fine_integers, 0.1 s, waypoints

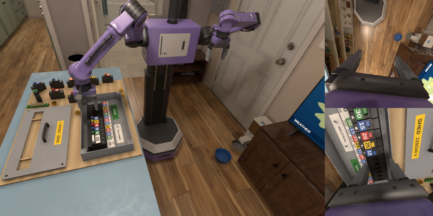R 390 -531 951, 1 0 -100, 1 -100 0, 58. L 301 198 1134, 0 0 -100, 0 100 0, 94. Base. Camera 1115 -430 1562, -70 28 -66, 30 95 9
38960,-53083,95140,31371,133,79,5819,30087,19782,113450,-28,31414,-37,9400,0,0,0

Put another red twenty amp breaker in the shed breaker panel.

28765,-60464,95760,31392,257,22,5874,30055,19701,113452,-26,31410,-34,9400,0,0,-5
